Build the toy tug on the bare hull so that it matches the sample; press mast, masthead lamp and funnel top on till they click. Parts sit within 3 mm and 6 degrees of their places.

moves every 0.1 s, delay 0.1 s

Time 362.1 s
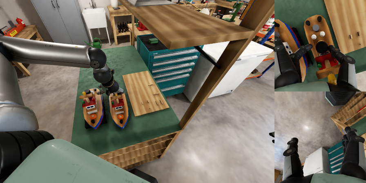C547 R622583267500600500407500537126t500425645i523574647m500574647r477574647e618495193 L462626361502593538599503486043t500532645i523398630m500471647r477399631e394535321 E522547

Lm500505500r500498498
Lm500505500
Lm500505500
Lm500505500
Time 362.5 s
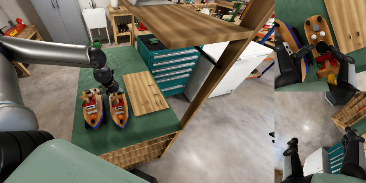C547 R622583267500600500407500537126t500425645i523574647m500574647r477574647e618495193 L462626361502593538599503486037t500532645i523398630m500477647r477400631e394535321 E522547

Lm500505500
Lm500505500
Lt500499500m500501500
Lt500491498i500501501m500511496r500499499
Lt500484496i500504503m500522491r500502502
Lt500479494i500507506m500528487r500505504
Lt500481494i500507505r500507505
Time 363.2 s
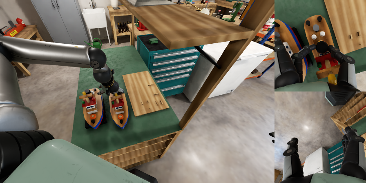C547 R622583267500600500407500537126t500425645i523574647m500574647r477574647e618495193 L462627361502593538599503486030t500530645i523401632m500482646r477401633e394535321 E522547

L500498499t500480494i500506505m500528487r500507505
L500497499t500483495i500507505m500524489r500507505
L500496499t500489497i500507504m500516494r500507504
Lt500487497i500505504m500519493r500507504
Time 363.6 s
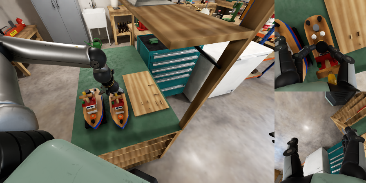C547 R622583267500600500407500537126t500425645i523574647m500574647r477574647e618495193 L462626361502593537599503486030t500529645i523407637m500482646r477409638e394535321 E522547

Lt500485496i500505503m500522491
Lt500483495i500506503m500525489r500505503
Lt500481494i500503502m500527487r500505503
L500499499t500480494i500503502m500528486
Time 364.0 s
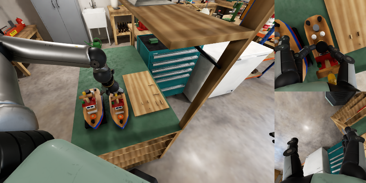C547 R622583267500600500407500537126t500425645i523574647m500574647r477574647e618495193 L462626361502593537599503486030t500530645i523415642m500482647r477416642e394535321 E522547

Li500503501r500502501
Li500501500
hold
Li500503501
L500499499
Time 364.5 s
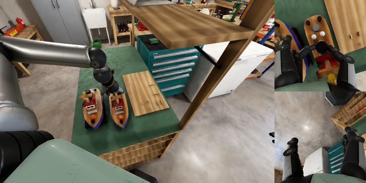C547 R622583267500600500407500537126t500425645i523574647m500574647r477574647e618495193 L463626361502593538599503486030t500529645i523417643m500482646r477420645e394535321 E522547

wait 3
Lt500487496m500519492
Lt500497500m500505499
Lt500501500m500499500
hold
Lt500501500
Lt500501500m500500499
Lt500504500m500497500
Lt500508500i500490495m500490500r500491495
Lt500511500i500486492m500484500r500487492
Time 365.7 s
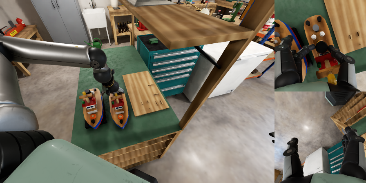C547 R622583267500600500407500537126t500425645i523574647m500574647r477574647e618495193 L463626361502593538599503486036t500532645i523421645m500478647r477420645e394535321 E522547

Lt500512500i500486492m500485500r500487492
Lt500508500i500487491r500488492
Lt500503500i500489492r500490492
L499496499r500493494
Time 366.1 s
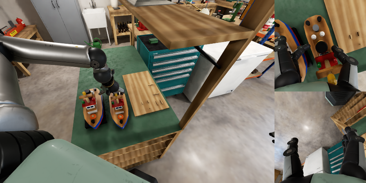C547 R622583267500600500407500537126t500425645i523574647m500574647r477574647e618495193 L463626361502593538599503486064t500544645i523404635m500462647r477403634e394535321 E522547

L499487500500499500500t500498500i500496496
L500478506498498500500i500498498
L502475521493494501500t500497500r500496496
L503474534489490500500i500496496
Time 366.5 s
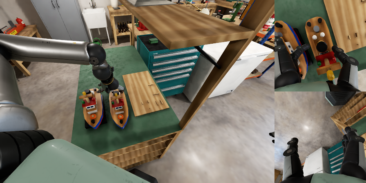C547 R622583267500600500407500537126t500425645i523574647m500574647r477574647e618495193 L462621362502593537599503487064t500543645i523400632m500461647r477401633e394533321 E522547

L504476540487488500500i500496496e532476513
L504478542487487499500e539475514
L503478543488487499500i500497498e544480515
L502481539488488498500e547484514
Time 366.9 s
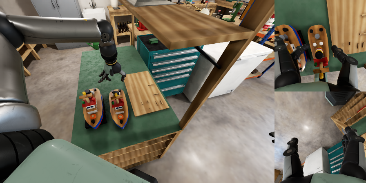C547 R622583267500600500407500537126t500425645i523574647m500574647r477574647e618495193 L464611379498598518600501504062t500541645i523400631m500461647r477402633e407524326 E522547

L502484534490490498500e545491513
L501489527493492498500e539499512
L500496516496495498500r500496496
L499499508498498499500
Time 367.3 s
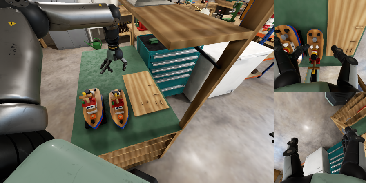C547 R621583267500600500407500537126t500425645i523574647m500574647r477574647e618495192 L465605393499600502598500520062t500541645i523398629m500461647r477402633e425520332 E522547

hold
hold
Lr500496496
hold
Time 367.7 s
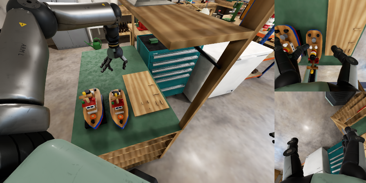C547 R621583267500600500407500537126t500425645i523574647m500574647r477574647e618495192 L465605396500600500598500521062t500541645i523397629m500461647r477402633e428521333 E522547

hold
hold
Lr500496496
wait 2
L500499499
Lr500496496
hold
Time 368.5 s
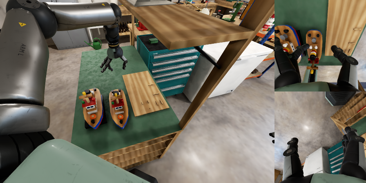C547 R621583267500600500407500537126t500425645i523574647m500574647r477574647e618495192 L465605396500600500598500521062t500541645i523397629m500461647r477403634e428521333 E522547

hold
hold
Lr500496497
hold
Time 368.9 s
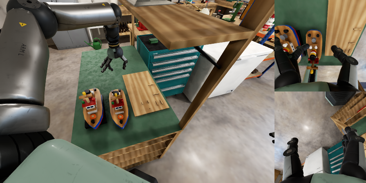C547 R621583267500600500407500537126t500425645i523574647m500574647r477574647e618495192 L465605396500600500598500521062t500541645i523397629m500461647r477403634e428521333 E522547

hold
Lr500496496
hold
Lr500496497
Lr500498498
Lr500496497
hold
Lr500499499
hold
Lr500499499
done
